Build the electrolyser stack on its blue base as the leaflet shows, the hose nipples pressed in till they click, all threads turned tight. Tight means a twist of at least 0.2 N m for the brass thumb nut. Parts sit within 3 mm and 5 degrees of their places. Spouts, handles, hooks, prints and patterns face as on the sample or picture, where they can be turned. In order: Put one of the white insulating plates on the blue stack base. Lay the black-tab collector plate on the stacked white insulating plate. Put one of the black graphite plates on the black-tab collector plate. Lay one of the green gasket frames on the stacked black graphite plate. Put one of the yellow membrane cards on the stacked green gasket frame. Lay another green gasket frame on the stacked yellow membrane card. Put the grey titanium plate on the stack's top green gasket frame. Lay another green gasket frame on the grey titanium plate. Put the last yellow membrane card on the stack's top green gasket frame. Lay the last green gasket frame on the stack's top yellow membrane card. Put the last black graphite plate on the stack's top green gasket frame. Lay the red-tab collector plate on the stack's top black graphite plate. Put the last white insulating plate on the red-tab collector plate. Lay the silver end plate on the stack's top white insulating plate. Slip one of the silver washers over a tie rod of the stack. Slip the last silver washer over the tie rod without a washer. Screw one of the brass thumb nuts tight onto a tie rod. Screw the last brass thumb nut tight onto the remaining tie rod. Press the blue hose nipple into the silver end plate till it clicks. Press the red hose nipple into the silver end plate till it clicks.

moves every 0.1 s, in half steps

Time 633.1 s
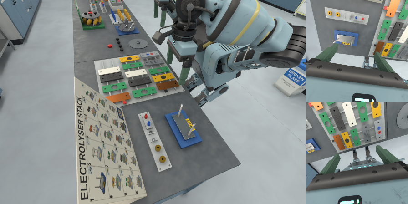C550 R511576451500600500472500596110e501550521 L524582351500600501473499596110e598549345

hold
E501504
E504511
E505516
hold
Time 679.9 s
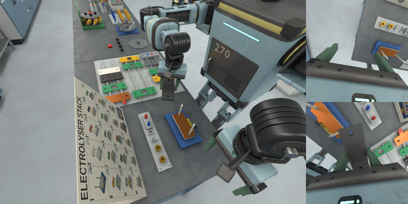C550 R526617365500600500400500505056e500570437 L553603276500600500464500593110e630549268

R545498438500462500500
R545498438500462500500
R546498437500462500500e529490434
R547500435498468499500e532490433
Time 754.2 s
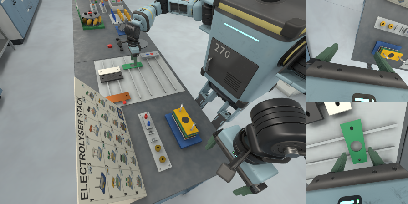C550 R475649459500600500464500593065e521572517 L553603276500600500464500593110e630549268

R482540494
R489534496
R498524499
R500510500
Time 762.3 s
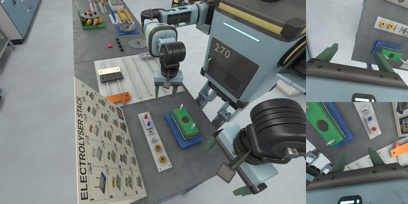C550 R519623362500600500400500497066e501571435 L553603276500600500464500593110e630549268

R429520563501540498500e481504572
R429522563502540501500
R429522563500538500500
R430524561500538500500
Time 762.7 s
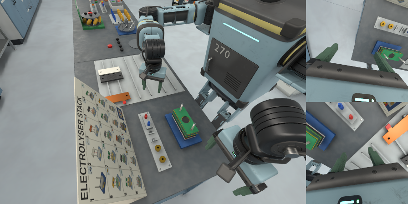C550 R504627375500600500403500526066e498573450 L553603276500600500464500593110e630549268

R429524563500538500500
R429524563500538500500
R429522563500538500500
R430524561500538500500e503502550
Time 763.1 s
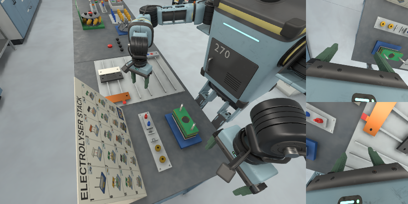C550 R489633388501600500415501552066e498575464 L553603276500600500464500593110e630549268

R430524561502538501500e505500547
R429522563502538501500e505502542
R429522563500538500500e506506541
R430524561500538500500e507506536
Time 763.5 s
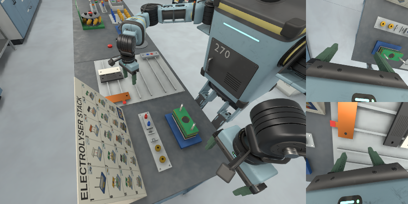C550 R474638402501600500433500574066e499576473 L553603276500600500464500593110e630549268

R430524561499538502500e506506529
R429524563499538502500e507506525
R429522563500538500500e505506519
R429524563500532500500e504506514
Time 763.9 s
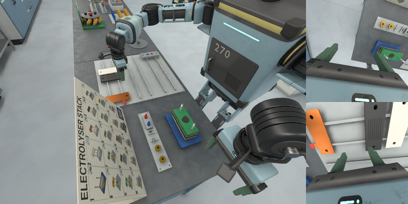C550 R459643415501600500456500590066e500577479 L553603276500600500464500593110e630549268

R431524559500524500500e503506506
R444516548499514502500
R465512533
R484508516502500501500
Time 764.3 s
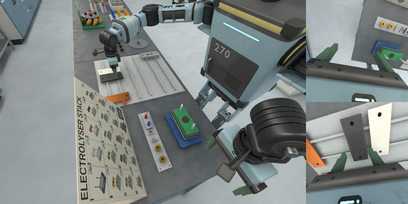C550 R448646424500600500464501593066e501578479 L553603276500600500464500593110e630549268

hold
hold
hold
hold
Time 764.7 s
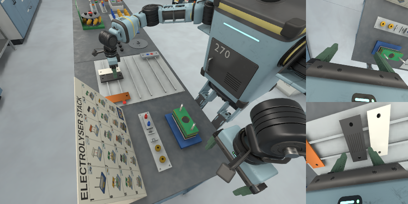C550 R448646424500600500464500593066e500578479 L553603276500600500464500593110e630549268

R490504497
R481512493
R477526491
R481534493
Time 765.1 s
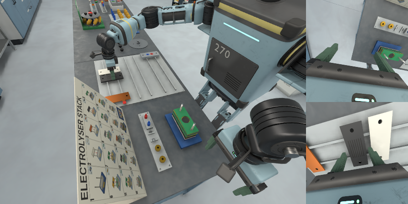C550 R444650423500600500464500593066e500580475 L553603276500600500464500593110e630549268

R490530497
R497520498
hold
R500502500
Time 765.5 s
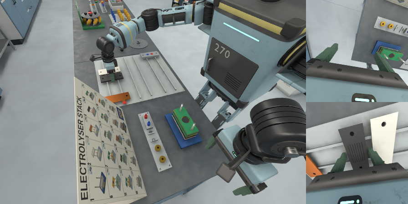C550 R444654422500600500464500593066e500582472 L553603276500600500464500593110e630549268

R499500502500500500486
hold
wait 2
R500498500
R500488500
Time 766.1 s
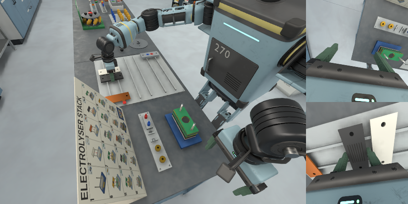C550 R443654423500600500464500593056e500582472 L553603276500600500464500593110e630549268

R503472499
R509450492
R520436482500496500500
R543440462500486500500e496470514
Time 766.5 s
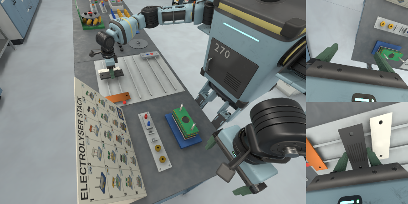C550 R445644421500600500463500593056e500578475 L553603276500600500464500593110e630549268

R565454448500476500500
R577464439500468500500
R576466438500464500500
R574470437499462497500
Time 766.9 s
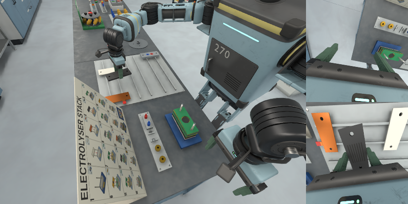C550 R460636409499600500444499583056e499575476 L553603276500600500464500593110e630549268

R574472437499462497500
R573472438500462500500e495486472
R575472439500462500500e494484466
R576470438500462500500
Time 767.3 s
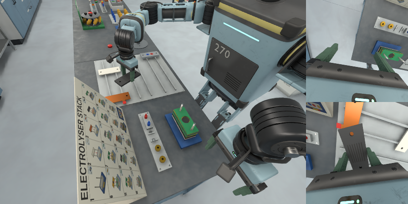C550 R476629396499600500423500563056e498572470 L553603276500600500464500593110e630549268

R576474440501462498500
R573468438500462500500
R573470438500462500500
R575474439500462500500
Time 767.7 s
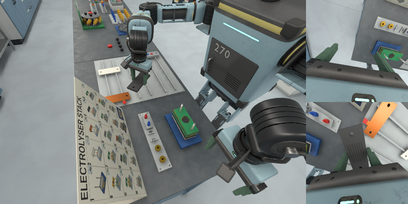C550 R492624383500600500408500539056e497571460 L553603276500600500464500593110e630549268

R575474439500464500500e501486438
R576476438500464500500e503484435
R576480438500462500500e508488431
R576486438500462500500e513492429
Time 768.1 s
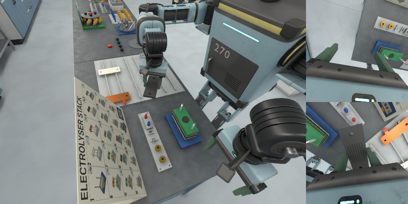C550 R508619370499600500401499512056e498568446 L553603276500600500464500593110e630549268

R577488436498462499500e517494427
R577494436499462497500e521496424
R577496436501464498500
R578496434500464500500
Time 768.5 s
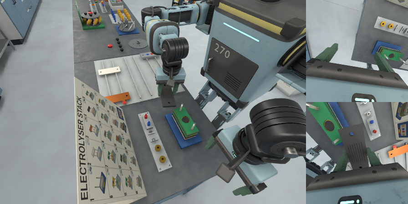C550 R524617356500600500401501484056e502567429 L553603276500600500464500593110e630549268

R578500437499466502500
R573500443499474502500
R564500449500484500500
R549504459498492499500
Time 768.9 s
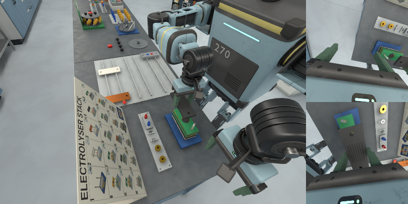C550 R540617343500600501406500465056e510567414 L553603276500600500464500593110e630549268

R536508470
R522512483
R510516490
R505516496
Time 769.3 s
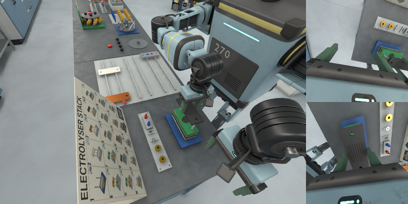C550 R545620339500600500407500464056e514569409 L553603276500600500464500593110e630549268

R502512497
R501506498
hold
hold
hold
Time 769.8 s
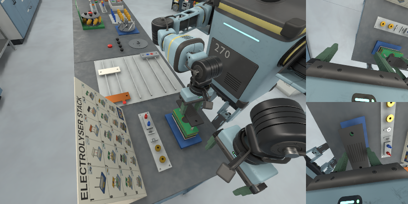C550 R546622338500600500407500464056e514570409 L553603276500600500464500593110e630549268

hold
R499502502
R499504502
R500508500
R500510500
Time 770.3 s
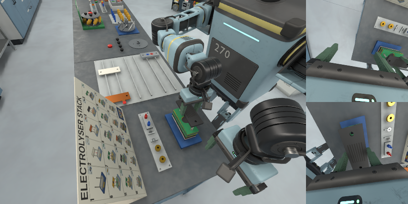C550 R546623338500600500407500464056e514571409 L553603276500600500464500593110e630549268

R500508500e501496498
R500504500
R500500500500500500500
R500500500
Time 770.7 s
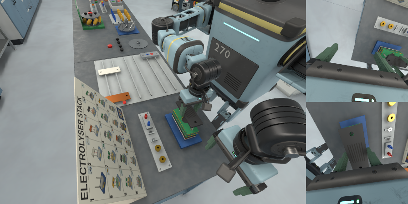C550 R546624338500600500407500464056e514570409 L553603276500600500464500593110e630549268

hold
R501506498
R500518500
R500534500
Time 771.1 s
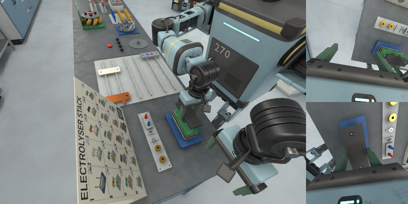C550 R546627338500600500407500464056e514571409 L553603276500600500464500593110e630549268

R500544500
R500544500
R500534500
R500522500
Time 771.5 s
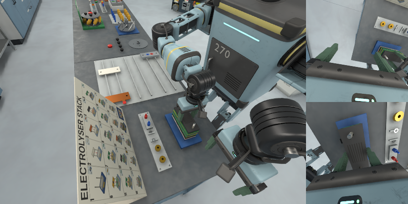C550 R546635338500600500407500464056e515576409 L553603276500600500464500593110e630549268

R500512500
R500504500500500500510
hold
hold
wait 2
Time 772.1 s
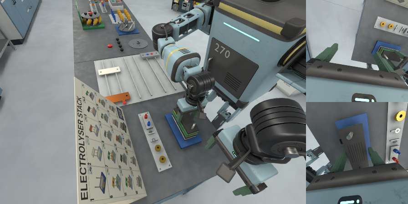C550 R546636338500600500407500464066e515577409 L553603276500600500464500593110e630549268

hold
R500484500
R498466499
R492440502
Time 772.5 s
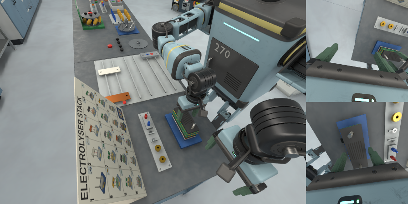C550 R545631338500600500407500464066e515575409 L553603276500600500464500593110e630549268

R481428512
R454440527500508500500e473462531
R431468539500518500500
R426488540500526500500
